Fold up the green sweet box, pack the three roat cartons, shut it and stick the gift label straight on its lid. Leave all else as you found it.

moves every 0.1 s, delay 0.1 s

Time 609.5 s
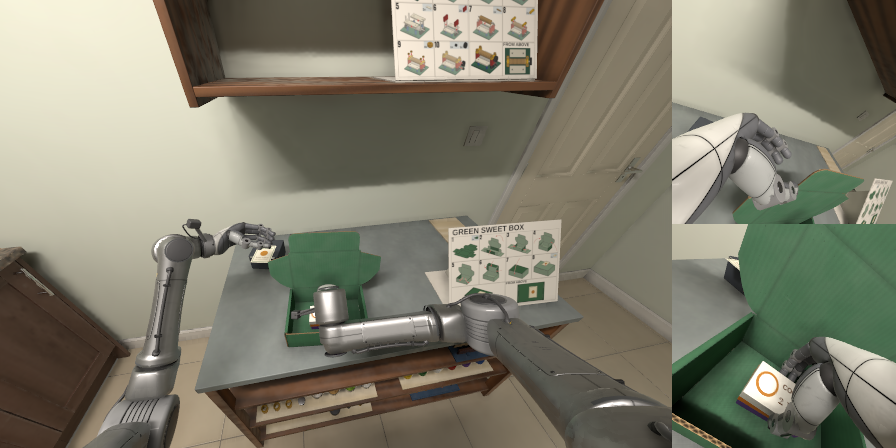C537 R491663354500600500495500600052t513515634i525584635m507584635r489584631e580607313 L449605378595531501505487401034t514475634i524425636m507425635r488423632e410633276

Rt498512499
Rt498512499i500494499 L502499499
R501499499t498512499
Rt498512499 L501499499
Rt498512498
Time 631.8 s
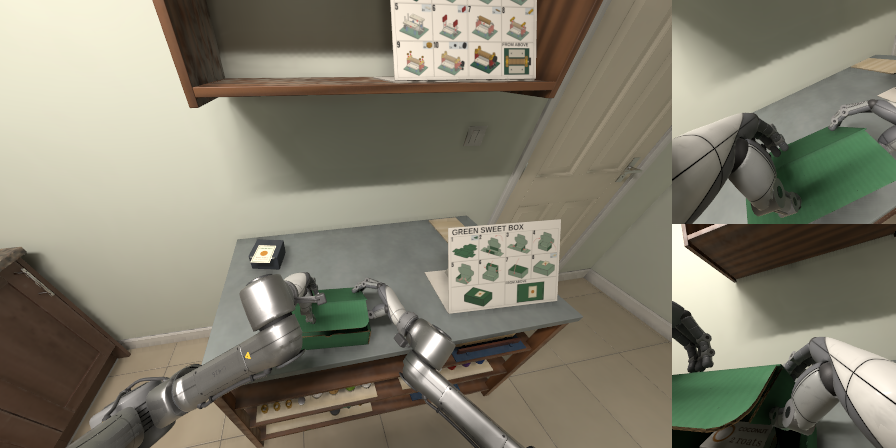C536 R516644354421552533506453588038t514523634i525575635m507579635r489587631e602639243 L487630339524597504510502401062t512488634i525410635m507411635r489410631e409630282

L518514498507500505500i500501500
Rm499499500 L511510496509500502500r500501500
R505499500 L504507496511500501500t500497500i500502500m500501500r500503500
R515497502m500501500 L501507496513500501500t500492500i500504500m500503500r500505500
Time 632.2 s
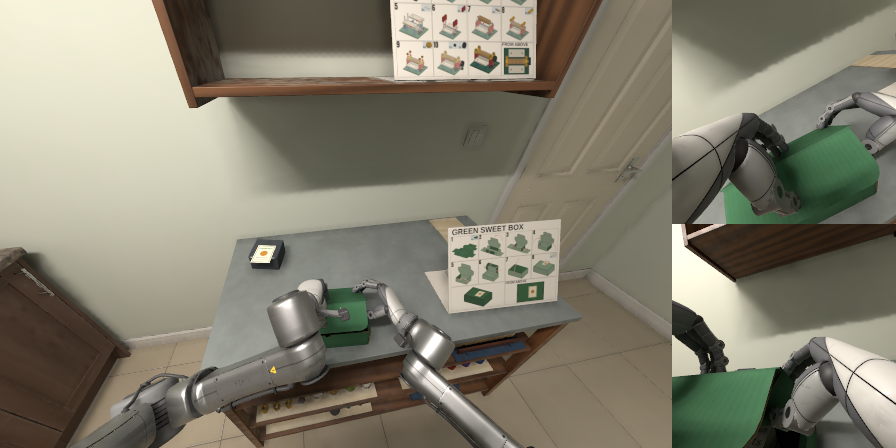C536 R516644354421552533506453588039t514522634i525576635m506579635r489587631e602639243 L492634339519597516510514402061t512488634i525411635m507411635r489411631e412632281

R527494504497500499500t500500499r500501500 L500506497511500501500t500492500
R535491505493501497500t500501500 Lt500492499i500504500m500503500r500501500
R529494506491503498500t500499500e532477512 Lt500493499i500503500m500503500r500501500
R514500506492505501500t500497500i500505500m500502500r500502500e511492506 Lt500493499i500503500m500504500
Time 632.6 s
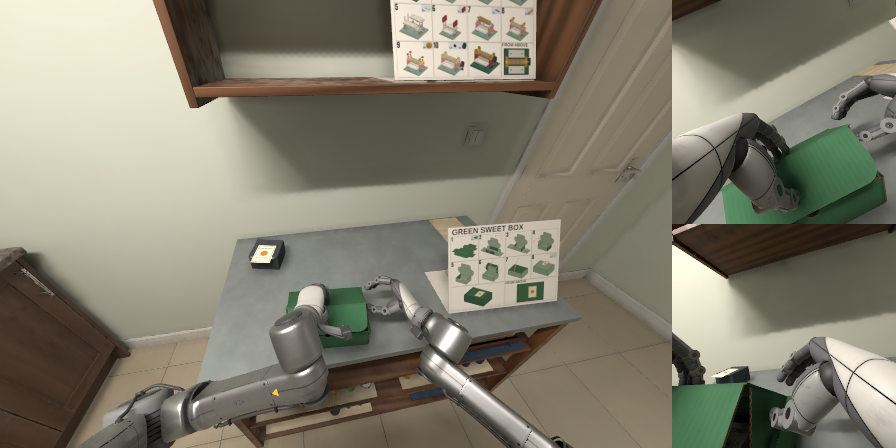C536 R528643356423556530506460592039t514523634i525576635m507580635r489587631e615630247 L492636339518595525510524403052t513482634i525416635m507413635r488413631e410633278

R503504506493507504500t500498500r500501500e494504501 Lt500495500
R499505505493507504500i500505500r500499500e488509499 Lt500497500
R492508503495505503500t500499501e483511499 Lt500498500
R482511499r500498500e478514499 L499500499t500499500i500499500
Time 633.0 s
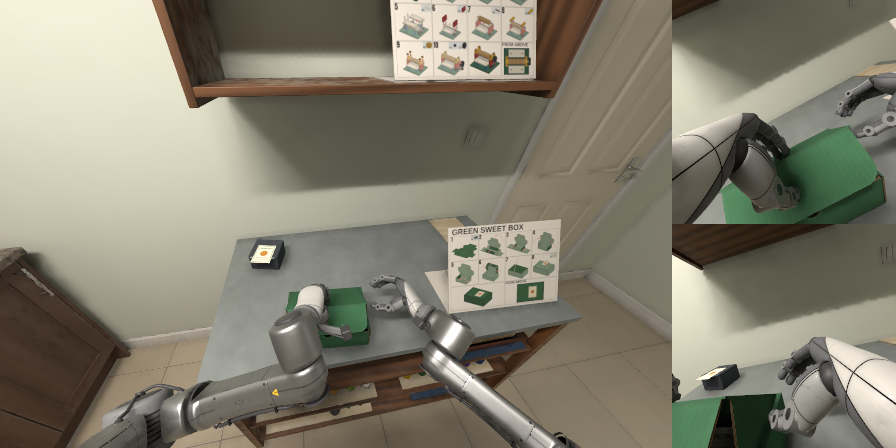C536 R528646359422555531516470594046t514520634i525582635m507582635r489587631e611633246 L492636339518595525510523403050t513481634i525417635m507414636r489414631e410633278

R483513498r500498500e480512498
R490513498r500497500e487509498 Lt499500500
R497512499r500497500
R499511499r500497500
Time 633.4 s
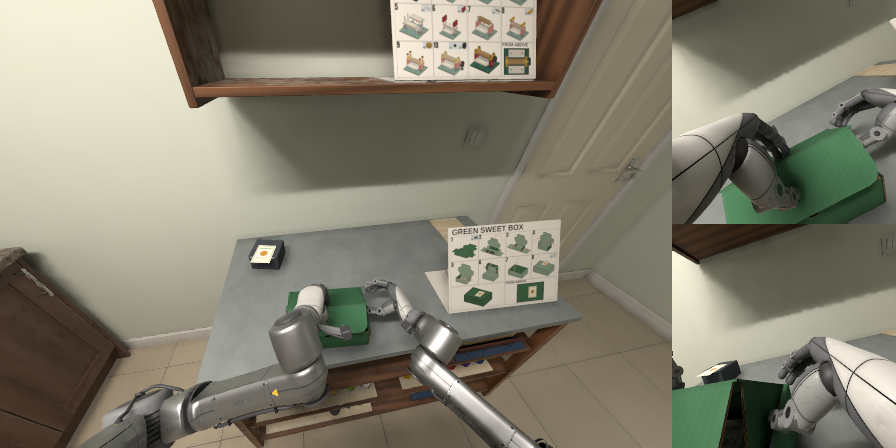C536 R524650359422554531516470594044t514522634i525582635m507582635r489584631e605637246 L492636339518595525510524403051t513482634i525416635m507415636r489414631e410633278

R500511499 Lm500501500
hold
Rt499494500
Rt499492500
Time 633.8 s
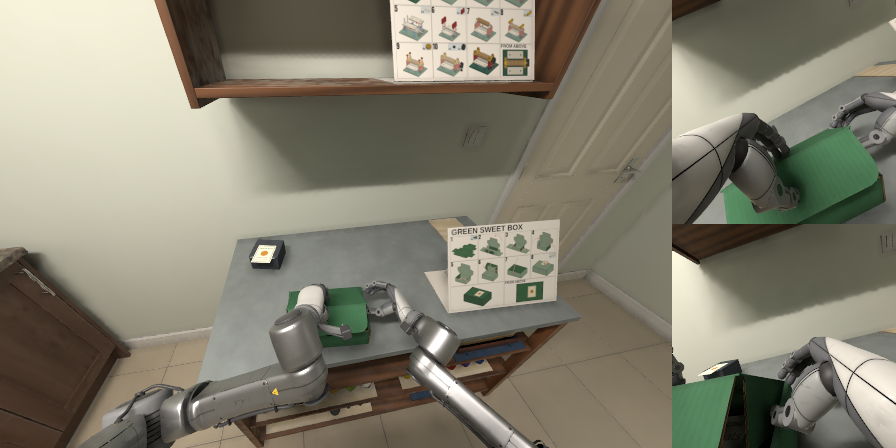C536 R524650359422554531517471594041t514525633i525582635m507582635r489583631e605637246 L492636340518595525510523403051t513482634i525416635m507415636r489414631e410633279

Rt499491501 Li500499500
Rt498490501 L500500500501501500500t500500499
Rt498490501 L499501499505502500500t500501500i500499500
R502508501501501498500t498489501 L499502498509502501500
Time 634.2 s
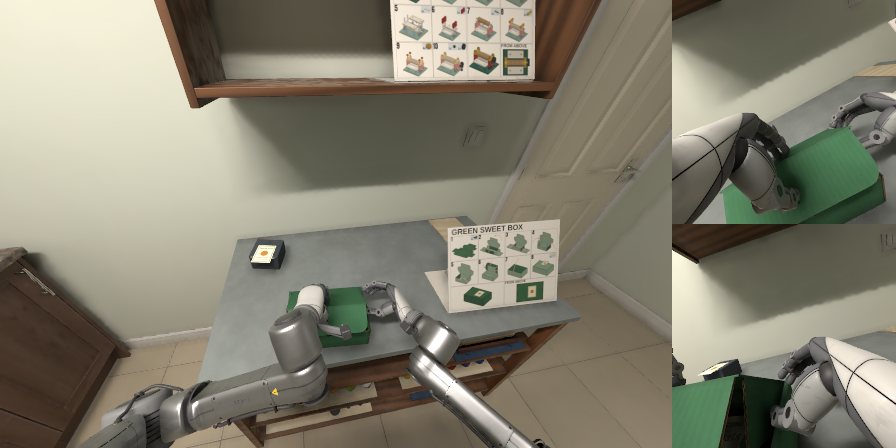C536 R524650359422554530517471594042t514524633i525582635m507582635r489583631e605637246 L492636339518594527509526404052t513483634i525416635m507415636r489414631e409633278

Rt498488501 L499503498511501501500i500499500m500499500e489500491
Rt498488502 L499504499511500501500
R502508501t498487502 L500505499511500501500
Rt498486501 L500505499511500501500t500498500i500502500m500502500r500502500
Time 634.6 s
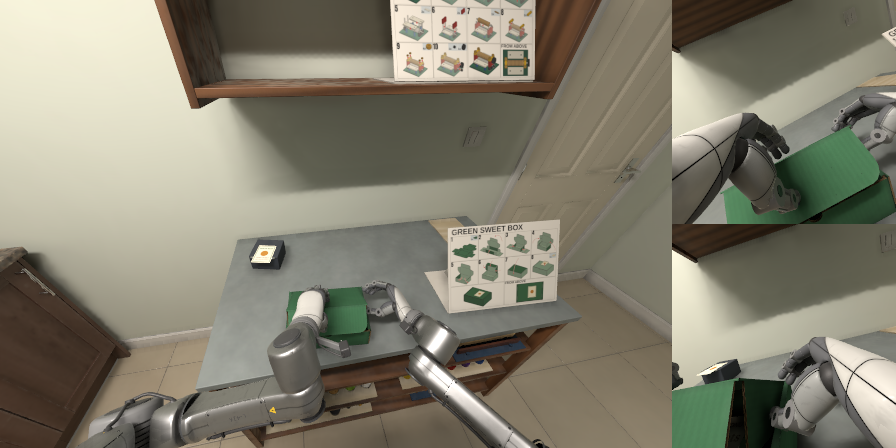C536 R524651359422554531517471594043t514523634i525582635m507582635r489583631e605637246 L492637339517589543507542410054t513484634i525415635m507414636r489414631e406633274

L500506500511500501500t500496500
Rt498486501 L499505500511500501500t501488498i500506499m499504499
Rt497485501 L499505500512501501500t502479497i499510499m499506499
L500505500512501501500t500501500i500500501m500501500r500502500e492499494
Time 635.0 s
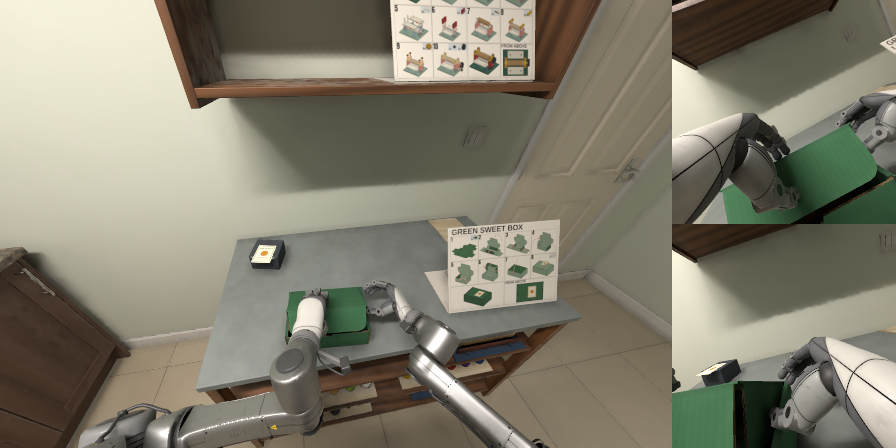C536 R524650359422554531517471594043t514523634i525582635m507582635r489583631e605637246 L491639340516581556506556417039t514475633i524421635m506419635r489416631e403634270

Rt497484500 L500507501515500501500t499504501i500498501e493500494
L500510500517500501500m500501500r500502500e493501492
Rt497483500 L500512499517500501500i501500500m500501500e494501491
L500511498515500501500t500501500i500501500r500502500e496500493
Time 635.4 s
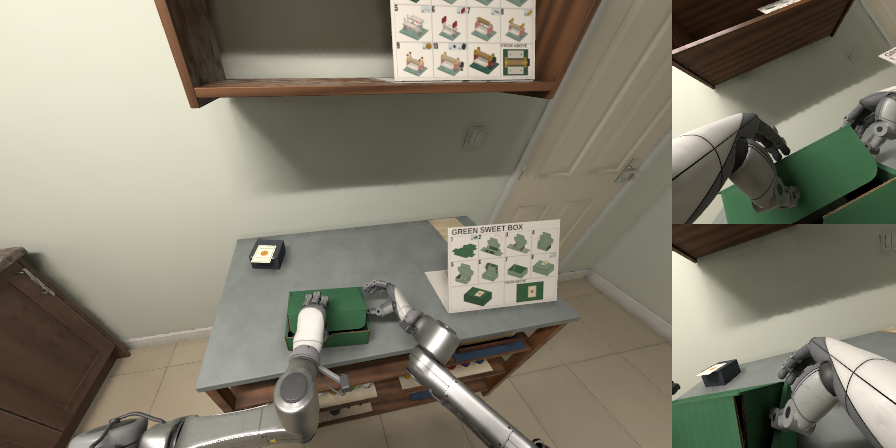C536 R524650359422554531517471594044t514522634i525582635m507582635r489583631e605637246 L491641340515569571506571430046t513481634i525418636m506419635r489418631e401635267

Rt497483500 L500512497512500501500t500495500i500503500r500505500
Rt497482500 L500512497510500501500t501492499i499505499m500501500r500506500
L500511497507501501500t500493499
L501510497505501500500t500502500i500498500r500497500
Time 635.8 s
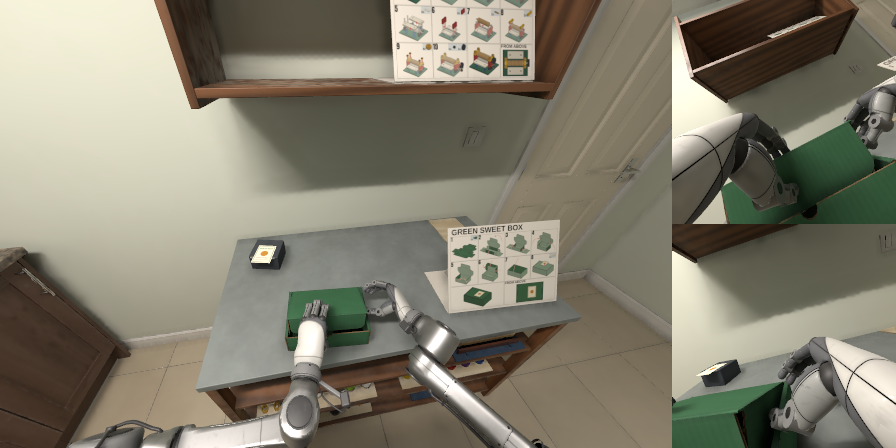C536 R524651359422554531517471594044t514522634i525582635m507582635r489583631e605637246 L491645338514559580505580440038t514476633i524423635m506420635r489422631e400635265

Rt497481500 Lt499504501r500496500
Lt499504501m500499500r500496500
L500501501501500500500t499503501
Rt497481500 Lr500500499
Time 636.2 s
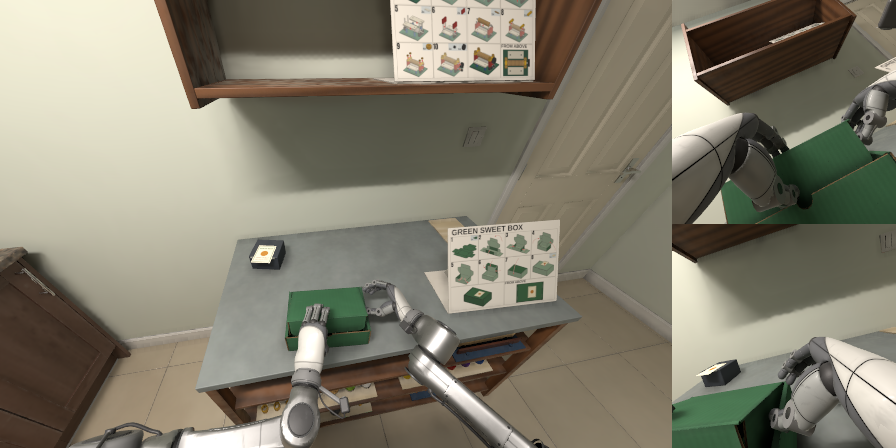C536 R524651359422554531517471594044t514521634i525582635m507582635r489583631e605637246 L492647338514557581505582442044t514480634i525420635m506419635r489418631e400635264

Rt497480500 L500500501r500501500
R502507498
R502502496
R504496494501501499500t497479500 L500500501499500500500t500502500i500498500m500499500r500498500
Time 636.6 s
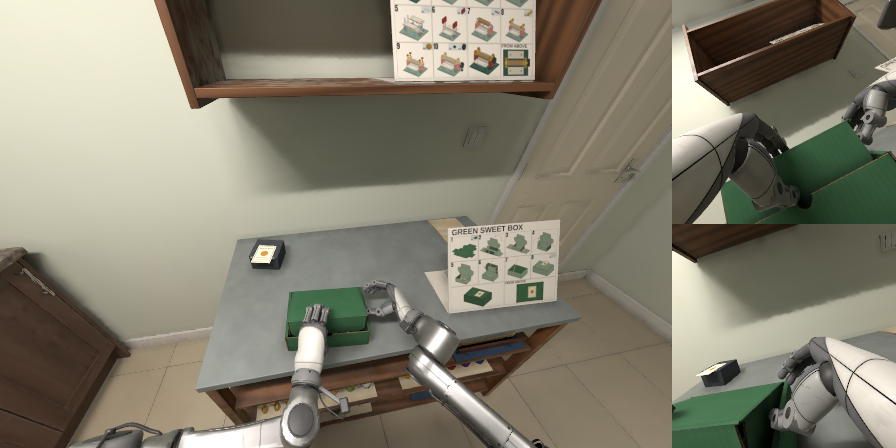C536 R524650359422555531517471594046t514520634i525582635m507582635r489583631e605637246 L492647338514557581505581442045t513480635i525420635m506419635r489419631e400635264

R511491495 L500498500493499500500t500503500i500497500m500498500r500497500
R518488498501500498500t499495500i500499500m500498500r500498500 L500496499486498500500m500498500
R519487501498497493500t501509500i500496500m500495500r500495500 L500496498482498500500e506503500
R513487502495494489500t502511500 L500497498481498500500t500502499i500499500m500499500r500499500e508503503
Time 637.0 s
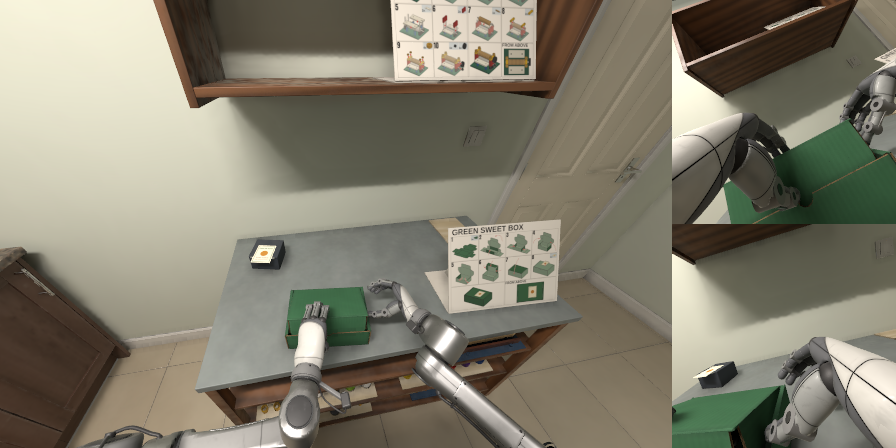C536 R530646358425560529514472595051t512512635i525579635m507579635r489579631e612632246 L491646337513572568506568427051t513483634i525417635m507416635r489416631e401636263

R508488502494493486500t502510500i500496501m500495500r500495500 L501497497481498501500i500498500m500498500r500498500
R507489502493493485500t501508500i500496501m500496500r500496500 L501499495480497502500
R508489502493493485500t502510500i500496500 L501503493481497503500t499503500i500496500m500496500r500495500e517504506
R508489502493493485500t501506500 L501507492483498503500i500496500m500496500
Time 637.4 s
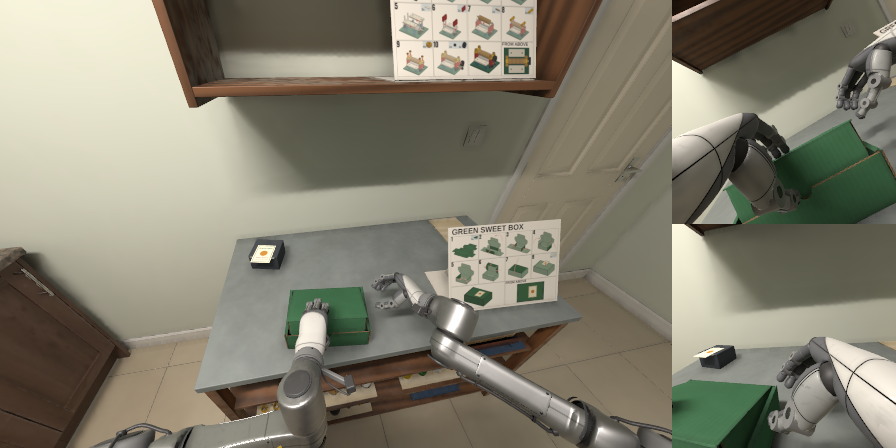C536 R533643358435574518502479598037t514522634i525575636m507574635r489575631e627615262 L491647335509587549507549413056t513485634i525414635m507411635r489413631e407638264

R506491501494493487500t501506500 L501510493486499501500
R505493500495495490500t500503499i500498499m500499499e514463528 L500512494489499500500
R503495499497497494500t501510498i500494499m500497499 L499515495494500500500m500502500r500501500
Rt500502500i501500500m499500500 L499517496498500500500m500504500
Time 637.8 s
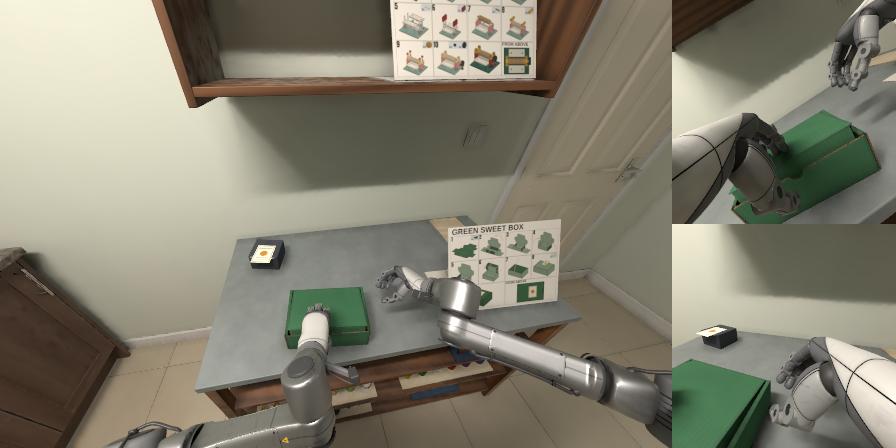C536 R536640358446584508492486599024t515531633i525570635m507572635r489574631e633600272 L492653332507593535507534406062t513487634i525411635m507407635r488410631e410639264

Rt500506499i500498500m500499500 L499514497m500505500
Rt499497501i500503501m500502501 Lm500505499
L499492499m500505499e500497505
Rt499496501 L498479500e502496510
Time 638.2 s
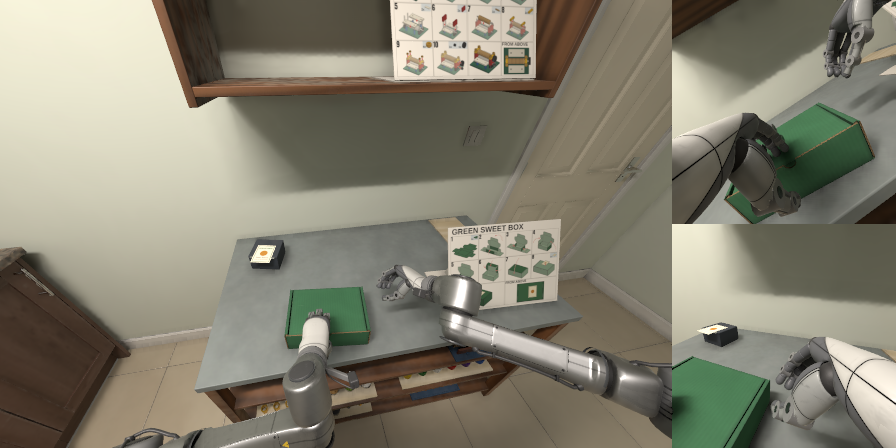C536 R536640358446584507492486599028t515529634i525573636m507574635r489574631e634600273 L492653331507593535508534406059t512487634i525411635m507413635r489411631e409640263

Ri500501500 L493473500m500501500e499496509
L489476498m500499501e495497506
R499499499 L491485498m500498501
hold
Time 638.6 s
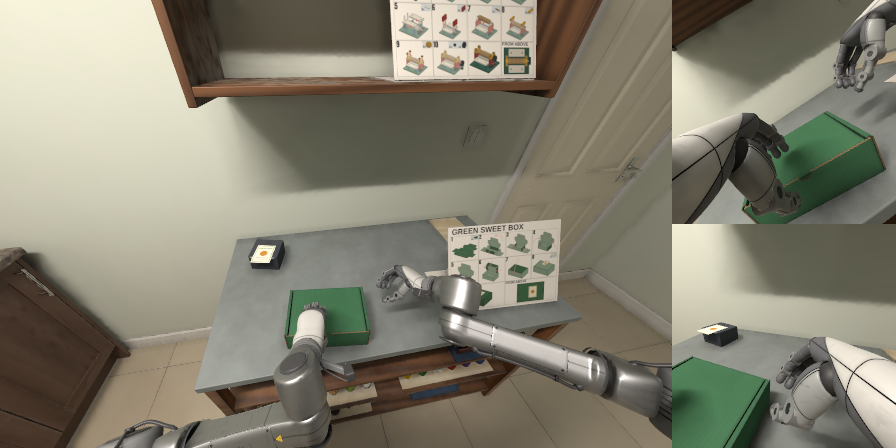C536 R536640358446584507492486599030t515528634i525573635m507574636r489574631e634599273 L489646331508593535508534406059t512487634i525411635m507412635r489411631e408638265

L499499499
hold
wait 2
R498499499
R497499499
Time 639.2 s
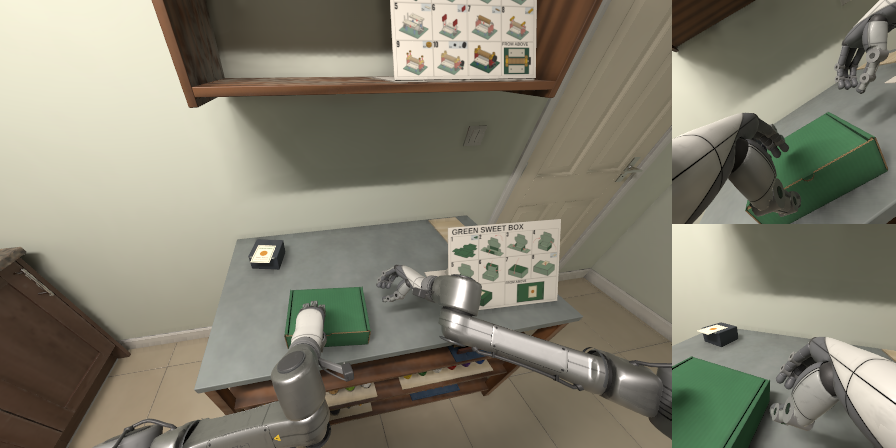C536 R536640358446584507492486599030t515528634i525573635m507574636r489574631e634600273 L489645331507593535508534406060t512487634i525411635m507411636r489411631e408638265

L498499498
hold
L499499499
hold
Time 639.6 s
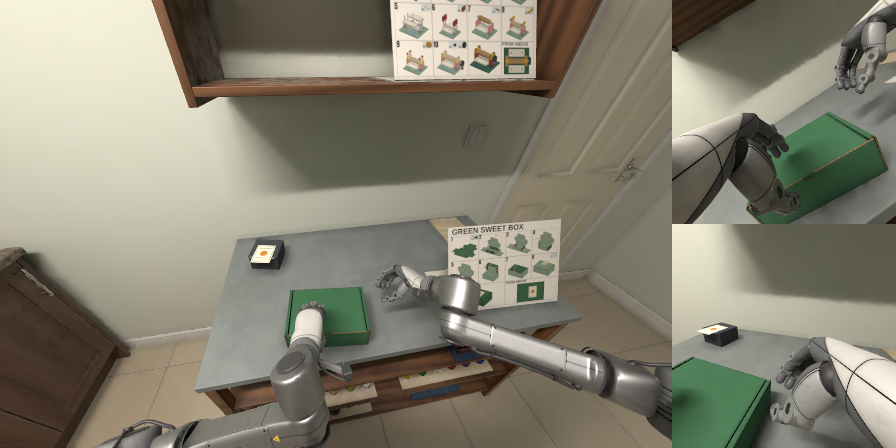C536 R536640358446584507492486599030t515528634i525573635m507574636r489574631e633600273 L489645331508593535508534406060t512487634i525411635m507411636r489411631e408638265

R499499499501498499500t501504500i500496500m500496500r500497500 L494499503501500500500t501497500i500503500m500504500r500504500
R497498499502494497500t501506500i500495500m500494500r500495500 L485497511504500500500t501493500i500507500m500507500r500507500
R495497500502489495500i500495500 L474496519508501501500t502490501i500510500m500510500r500510500
R493497500503485493500t501505500i500495500m500494500r500495500 L465495527511501501500t502489501i500511500m500511500r500510500e462481501
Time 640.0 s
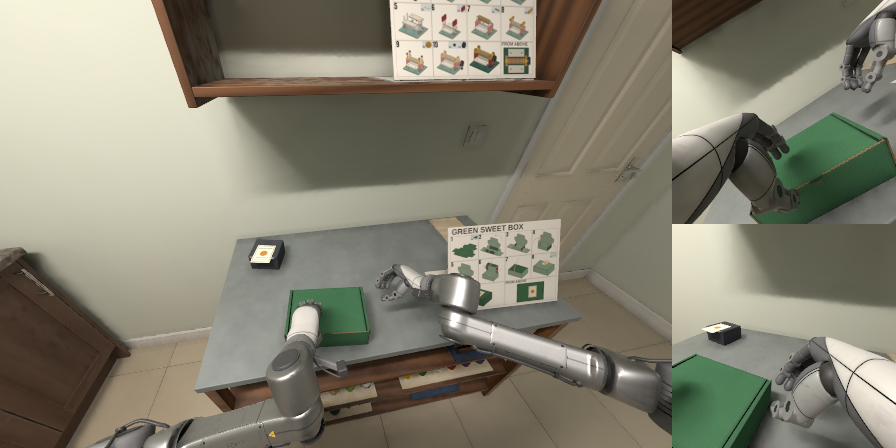C536 R535640359450586504481484597019t516533634i525568636m507568636r489570631e634596276 L481644337507591541506541409043t514479634i525420636m507420636r489420631e402636265

R493497500503483492500t500505498i500497499m500498499r500495500 L460494530512501501500t501492500i500505500m500506500r500505500e458477500
R493497499503482492500t502518494i499490497m500494498 L459493532513501501500t501497500i500505500m500504500r500504500e460477498
R494497499503482492500t500499500i500499500m500499500r500499500 L459493531513501502500t500498499m500502499e464478496
R494496498503482492500t500507498i499495499m500497499r500499500 L459494531513501502500t501490498i500507499m500504499r500502500e467478495
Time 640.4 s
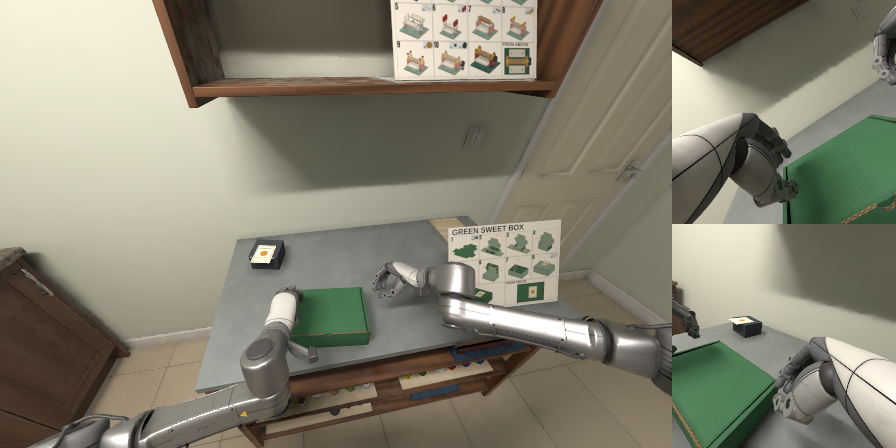C536 R533640358459591497458484589002t518544631i524561634m507563634r489566631e635584285 L467642349506583555505555416032t515473634i525426636m507426635r489425631e386627264

R494496499504482492500t501514494i499491497m499495498 L460496532513501501500t500498500i500502500m500501500e472480495
R493496499504482492500t499495502i500502501m500501501 L461501533512501501500t500502500i500499500e477483495
R493498499503482492500i501506502 L461506534512501501500t499505501e483487496
R494498499503482492500 L462509534512501502500m500499500e488490497
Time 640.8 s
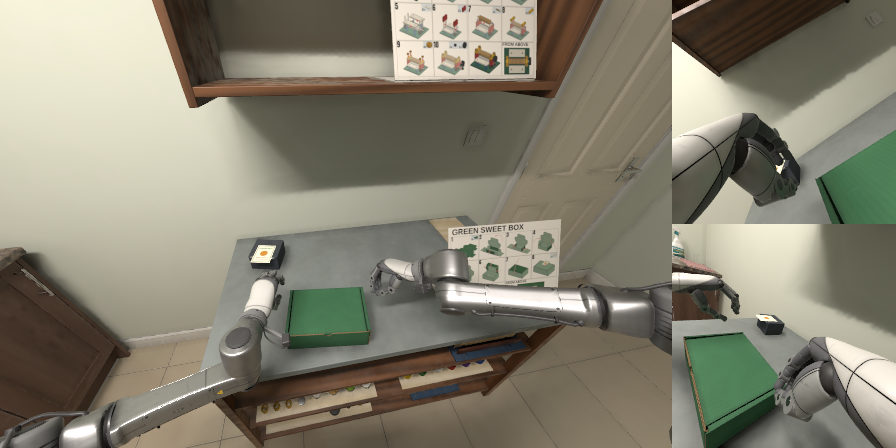C536 R531639358472596493432486572009t517539634i525563635m507564635r489565631e633570295 L449642366505571570502570428029t515472634i525427635m507427635r489426631e376619262

R494500498503483492500 L463512534512501502500e493493500
R493501498503483492500 L463512534512501501500
R493502498503482492500 L463512534511501501500
R493502498504482491500 L463511534511502501500
